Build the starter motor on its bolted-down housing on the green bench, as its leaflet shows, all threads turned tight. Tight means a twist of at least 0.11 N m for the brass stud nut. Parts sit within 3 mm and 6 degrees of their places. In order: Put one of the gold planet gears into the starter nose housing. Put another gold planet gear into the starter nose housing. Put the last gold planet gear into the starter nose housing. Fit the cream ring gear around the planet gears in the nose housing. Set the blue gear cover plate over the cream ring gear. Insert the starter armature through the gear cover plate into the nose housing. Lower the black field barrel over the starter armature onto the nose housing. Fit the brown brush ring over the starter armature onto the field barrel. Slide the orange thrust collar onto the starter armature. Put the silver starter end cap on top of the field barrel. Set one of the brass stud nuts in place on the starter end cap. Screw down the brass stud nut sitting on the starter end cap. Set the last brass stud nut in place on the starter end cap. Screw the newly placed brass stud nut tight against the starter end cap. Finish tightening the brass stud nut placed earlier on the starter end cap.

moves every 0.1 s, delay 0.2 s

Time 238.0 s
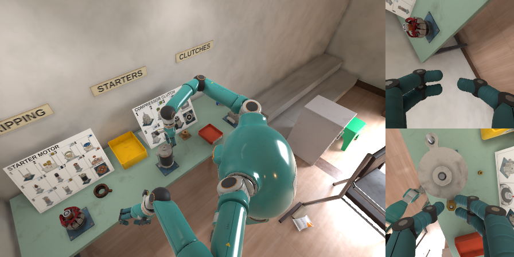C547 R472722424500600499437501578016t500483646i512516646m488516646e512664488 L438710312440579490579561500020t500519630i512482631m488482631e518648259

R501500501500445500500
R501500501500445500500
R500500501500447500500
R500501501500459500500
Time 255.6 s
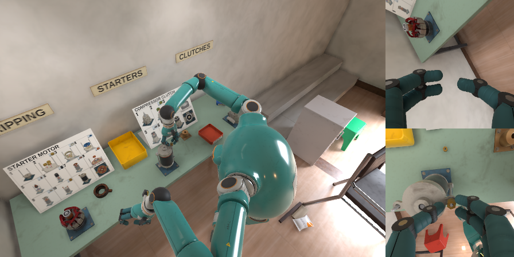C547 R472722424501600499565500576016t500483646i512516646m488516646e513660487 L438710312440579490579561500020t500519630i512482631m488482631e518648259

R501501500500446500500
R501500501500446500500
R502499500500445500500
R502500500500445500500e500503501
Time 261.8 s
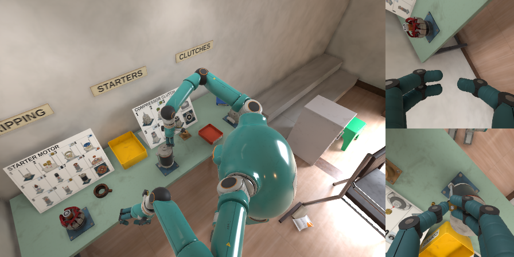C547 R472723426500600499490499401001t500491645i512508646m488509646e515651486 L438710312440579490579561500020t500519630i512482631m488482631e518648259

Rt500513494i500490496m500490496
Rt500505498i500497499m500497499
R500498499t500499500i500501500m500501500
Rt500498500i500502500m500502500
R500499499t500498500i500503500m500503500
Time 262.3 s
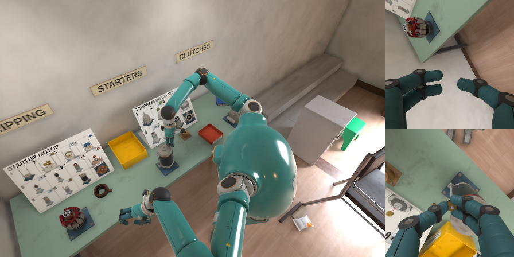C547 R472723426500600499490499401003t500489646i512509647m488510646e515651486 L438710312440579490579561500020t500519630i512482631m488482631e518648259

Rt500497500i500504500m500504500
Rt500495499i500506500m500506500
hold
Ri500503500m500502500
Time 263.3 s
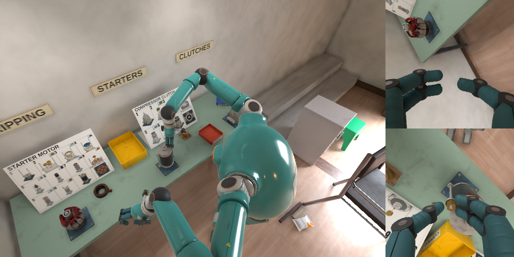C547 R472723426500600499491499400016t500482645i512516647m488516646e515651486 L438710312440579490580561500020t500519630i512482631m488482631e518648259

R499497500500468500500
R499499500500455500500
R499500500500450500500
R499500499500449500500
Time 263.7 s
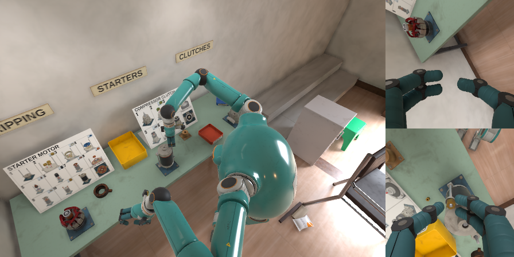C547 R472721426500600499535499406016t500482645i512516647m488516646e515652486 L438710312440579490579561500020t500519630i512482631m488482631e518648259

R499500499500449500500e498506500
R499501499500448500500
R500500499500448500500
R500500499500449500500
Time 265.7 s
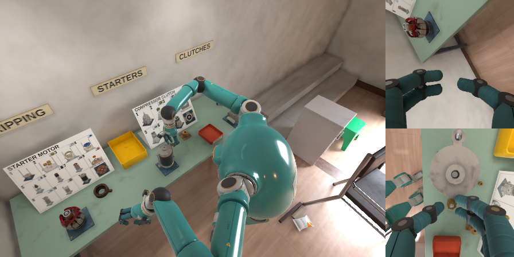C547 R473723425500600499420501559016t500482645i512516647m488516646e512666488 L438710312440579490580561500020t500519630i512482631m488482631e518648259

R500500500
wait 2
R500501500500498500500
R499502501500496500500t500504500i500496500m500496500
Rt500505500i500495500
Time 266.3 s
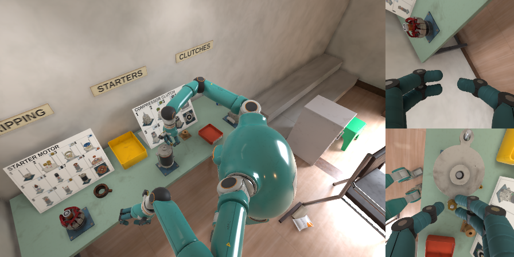C547 R473723425500600499419501558016t500482645i512516647m488516646e512666488 L438710312440579490579561500020t500519630i512482631m488482631e518648259

Rt500505500i500495500m500495500
Rt500505500i500501500m500495500
Rt500505500i500502500m500495500
Rt500500499m500495500
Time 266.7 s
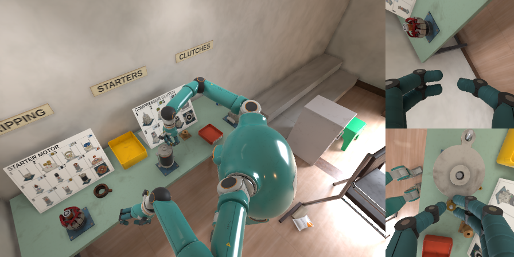C547 R473723425500600499417501556008t500487646i512512647m488512646e512667488 L438710312440579490579561500020t500519630i512482631m488482631e518648259

Rt500504498i500496499m500497499
R500501500t500511495i500490497m500493497
Rt500517492i500486495m500489494
Rt500517491
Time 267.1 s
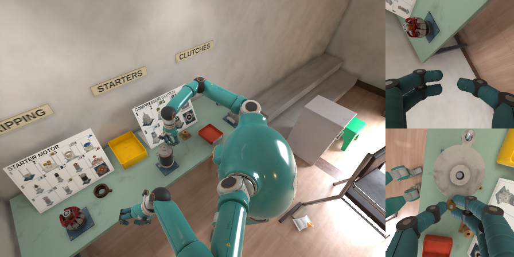C547 R473723425500600499417501556003t500490645i512510646m488508646e512667488 L438710312440579490580561500020t500519630i512482631m488482631e518648259

Rt500514494i500491497m500491496
Rt500511495i500493497m500493497
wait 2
R500500500500504499500
R499500500500521500500e500495499
R499500499500539500500
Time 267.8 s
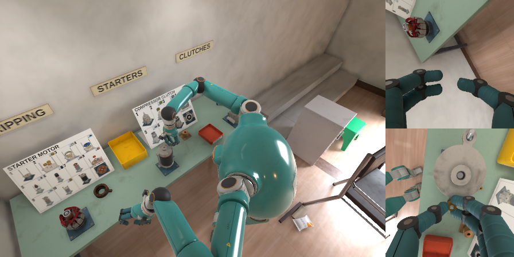C547 R473723425500600499417501556002t500490645i512510646m488508646e512667488 L438710312440579490579561500020t500519630i512482631m488482631e518648259

R499499499500548500500t500512495m500492497
R498500500500550500500t500514494i500491497m500491496
R498500500500550500500t500515493i500490496m500489495
R499499500500550500500t500516492i500489496e501493499
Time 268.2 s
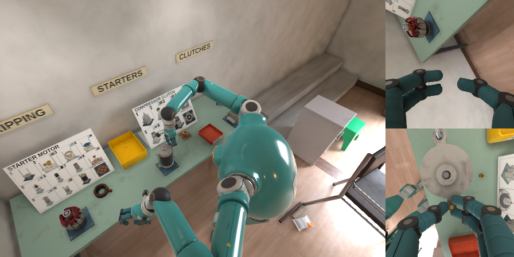C547 R473723424501600499462501593002t500490645i512510646m488508646e512665488 L438710312440579490579561500020t500519630i512482631m488482631e518648259

R498500501500550500500
R498500501500550500500t500511495i500493497m500493497
R499500502501549500500t500512494i500491496m500492496
R499500502501549500500t500514493i500490496m500490496
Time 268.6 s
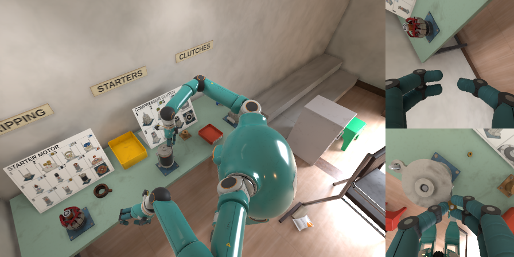C547 R472723424501600499536501593001t500491645i512510646m488508646e512663487 L438710312440579490579561500020t500519630i512482631m488482631e518648259

R499500502500550500500t500516492i500489495m500489495e502492500
R500500502500550500500
R500500502500550500500
R500500502500550500500
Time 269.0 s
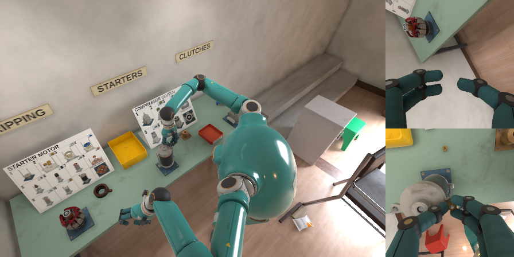C547 R471723425500600499590500544001t500491645i512510646m488508646e513660487 L438710312440579490579561500020t500519630i512482631m488482631e518648259

R501499502500550500500
R501499502500549499500t500513494i500491496m500491496e502491499
R501499502500550499500t500511495i500492497m500492497
R502499501500547500500t500513494i500491496m500491496
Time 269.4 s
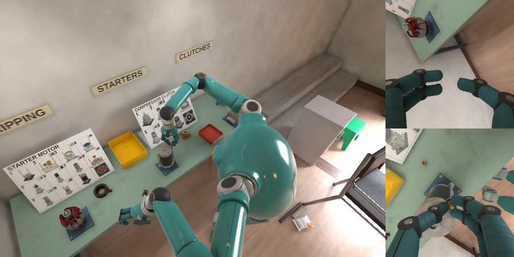C547 R471723425500600499595500470001t500491645i512510646m488508646e513657487 L438710312440579490580561500020t500519630i512482631m488482631e518648259

R502499500500529500500t500515493i500489495m500490495
R501499500t500516492m500489495
hold
hold
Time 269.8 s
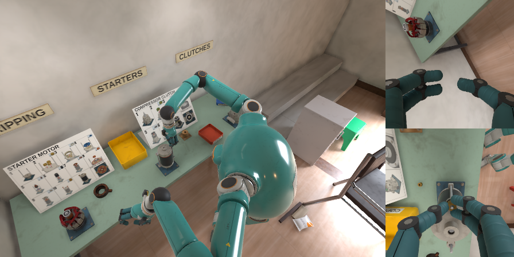C547 R471723426501600499566499425001t500491645i512510646m488508646e514655487 L438710312440579490580561500020t500519630i512482631m488482631e518648259

Rt500508497i500494498m500495498
Rt500501500i500499500m500499500
Rt500499500i500502500m500501500
Rt500498500i500503500m500503500
Rt500497499i500504499m500504499
Rt500494499i500506500m500507500
Ri500506500m500507500
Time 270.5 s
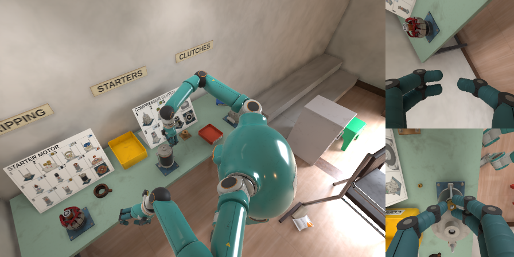C547 R472723426501600499567499425006t500488646i512512646m488510646e514655487 L438710312440579490579561500020t500519630i512482631m488482631e518648259

Ri500502501
Rm500502500
hold
R500497500t500500501
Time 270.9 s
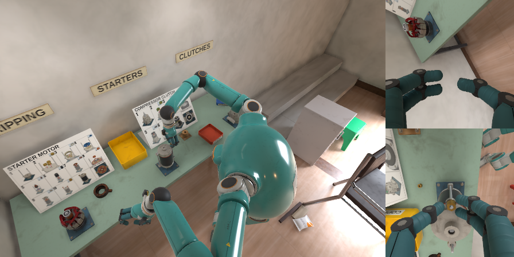C547 R472723426501600499567499425018t500482645i512517647m488517646e514655487 L438710312440579490580561500020t500519630i512482631m488482631e518648259

R500491500
R498483502500498500500
R495475505500495500500
R491476508500491500500t500496500i500504500m500503501
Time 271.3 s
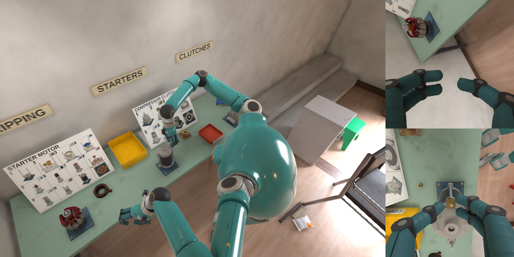C547 R471718426501600499568499427017t500482646i512517647m488517646e514654487 L438710312440579490580561500020t500519630i512482631m488482631e518648259

R487484513500486500500
R484491517500483500500
R483494518500482500500
R483502517501481500500m500501500
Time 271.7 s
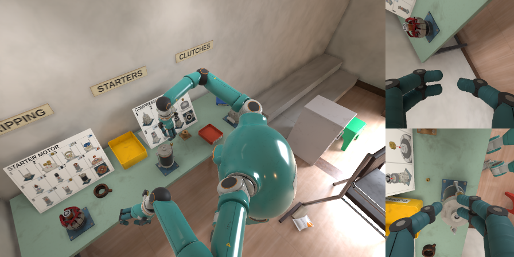C547 R466711431501600499581499441024t500479646i512520647m488520647e515652488 L438710312440579490579561500020t500519630i512482631m488482631e518648259

R483514516501482500500
R484529515500483500500
R486541514500485501500
R488549513500486501500
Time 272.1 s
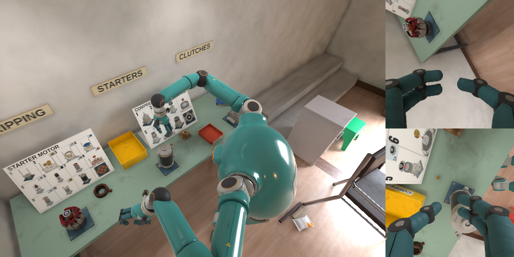C547 R459717439501600499594499465025t500478646i512520647m488520647e514658488 L438710312440579490579561500020t500519630i512482631m488482631e518648259

R489550512500487500500
R490550510500488500500
R490550510500490501500e496524499
R492544508500492501500
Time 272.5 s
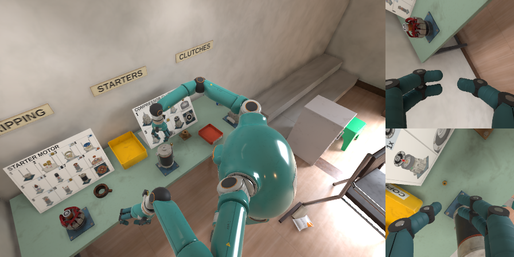C547 R454739444501600499599499484025t500478646i512520647m488520647e512670489 L438710312440579490580561500020t500519630i512482631m488482631e518648259

R496534505500495500500
R498520502500498501500
R500509501
hold
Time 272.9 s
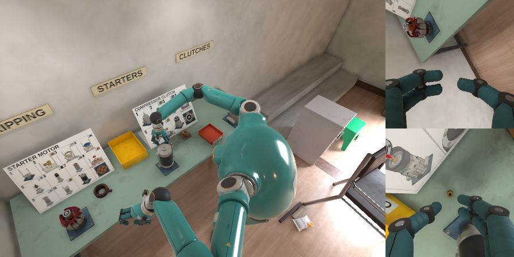C547 R452754446500600499600500493025t500478646i512520647m488520647e511678488 L438710312440579490579561500020t500519630i512482631m488482631e518648259

R500500500500500500500
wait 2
R500508500500501500500
R499517499
R500524499500501500500
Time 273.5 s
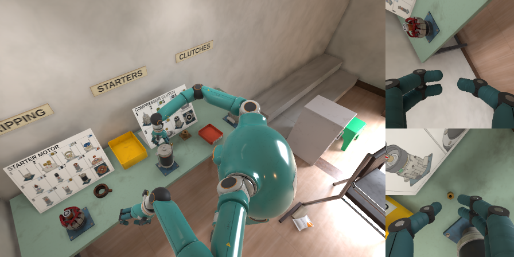C547 R451755446500600499600500493025t500478646i512520647m488520647e511678488 L438710312440579490579561500020t500519630i512482631m488482631e518648259

R500524500
R500520500
R500513500
R500507500
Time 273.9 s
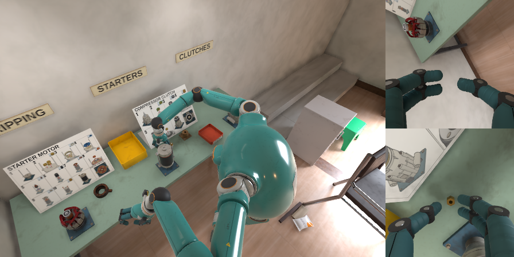C547 R451765446500600499600500491025t500478646i512520647m488520647e510684486 L438710312440579490580561500020t500519630i512482631m488482631e518648259

R500502500
Rt500505500i500495500m500494500
hold
Rt500506500i500495500
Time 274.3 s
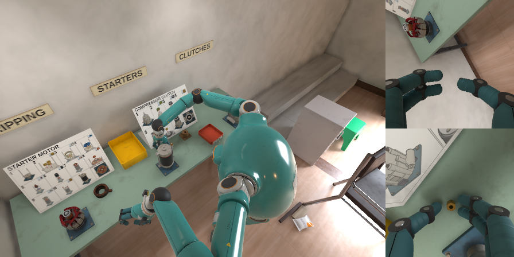C547 R451767446500600499600500491024t500479646i512520647m488520647e510685486 L438710312440579490579561500020t500519630i512482631m488482631e518648259

Rt500506500i500494500m500494500
Rt500506500i500495500m500494500
Rt500506500i500494500m500494500
Rt500506500i500494500m500494500
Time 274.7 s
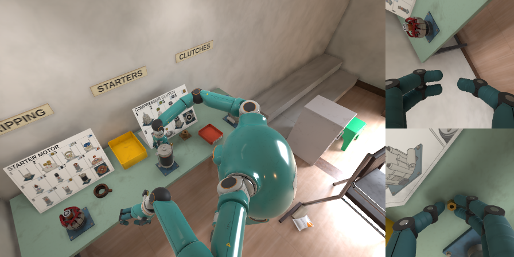C547 R451767446500600499600500491010t500486646i512513647m488513647e510685486 L438710312440579490580561500020t500519630i512482631m488482631e518648259

Rt500503500i500494500m500494500
Rt500502499i500498499m500498499
Rt500506497i500497498m500497498
Rt500509496i500495497m500495497
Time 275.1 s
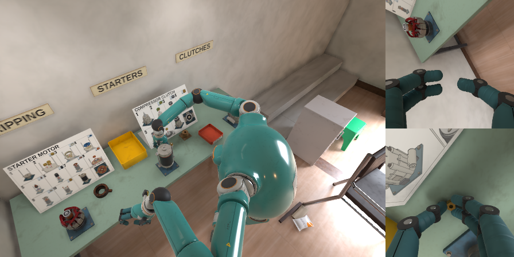C547 R451766446500600499600500491005t500487647i512510648m488509648e510685486 L438710312440579490579561500020t500519630i512482631m488482631e518648259

Rt500510496
Rt500508497i500494498
Rt500508497m500495498
hold
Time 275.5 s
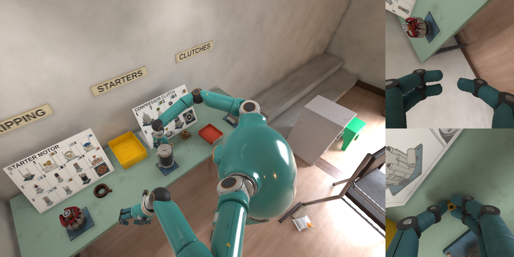C547 R451767446500600499600500491003t500489645i512509647m488509647e510685486 L438710312440579490579561500020t500519630i512482631m488482631e518648259

hold
R501496500
R501489500
R499478500
R500470498500499500500
R500461493500497500500
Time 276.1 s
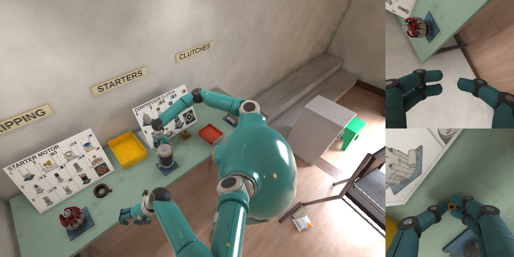C547 R451763446500600499600500491003t500489645i512509647m488509647e510682487 L438710312440579490579561500020t500519630i512482631m488482631e518648259

R500455489500495500500
R501452486500493500500
R501452484500492501500
R501452483500492501500
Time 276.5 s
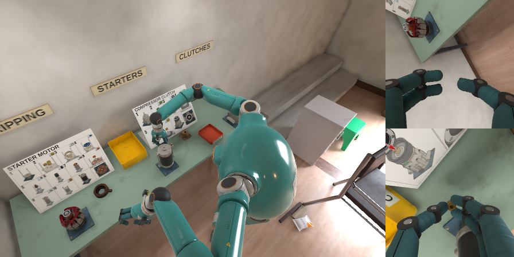C547 R451746443499600499600501497003t500489645i512509647m488509647e510672487 L438710312440579490579561500020t500519630i512482631m488482631e518648259

R500452483500493500500
R500453482500492500500e498474487
R501455480500491501500
R501463475500488501500
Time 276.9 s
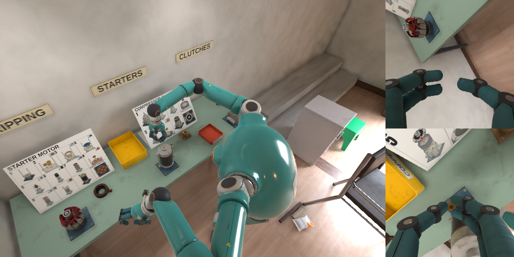C547 R451725435498600499600502509003t500489645i512509647m488509647e509661483 L438710312440579490579561500020t500519630i512482631m488482631e518648259

R501474470500486500500
R501488466500484499500
R501500464500483498500
R501510465501484498500
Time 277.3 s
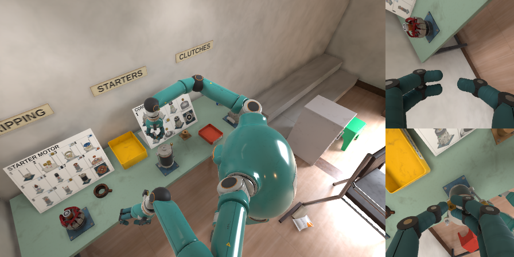C547 R451710424497600499596503528003t500489645i512509647m488509647e507656474 L438710312440579490580561500020t500519630i512482631m488482631e518648259

R501514469501486499500
R501518480500491499500
R501518491499496500500
R500512498499498500500
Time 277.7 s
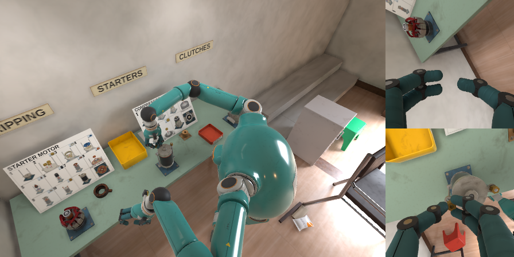C547 R452714409500600500587500549003t500489645i512509647m488509647e502659464 L438710312440579490580561500020t500519630i512482631m488482631e518648259

hold
R500500500
hold
hold
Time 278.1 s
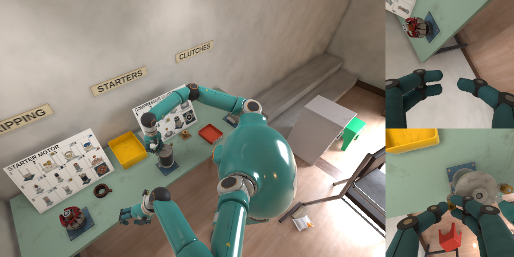C547 R452719408500600499586500551003t500489645i512509647m488509647e502661464 L438710312440579490579561500020t500519630i512482631m488482631e518648259

R500501500
R500502501
R501503501
R500504500
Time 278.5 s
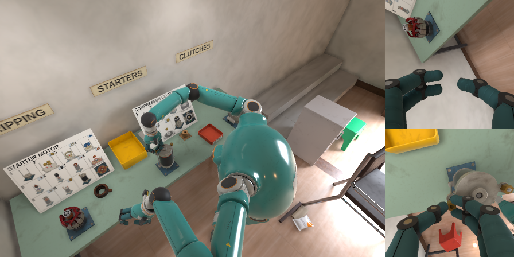C547 R452719408500600499586500551003t500489645i512509647m488509647e502661464 L438710312440579490579561500020t500519630i512482631m488482631e518648259

R500504500
R500505500
R500505500
R500504500
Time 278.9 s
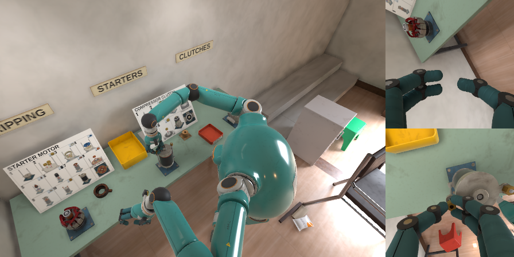C547 R452721409500600499586500551003t500489645i512509647m488509647e502662465 L438710312440579490579561500020t500519630i512482631m488482631e518648259

R500504500
R500504500
hold
R500502500
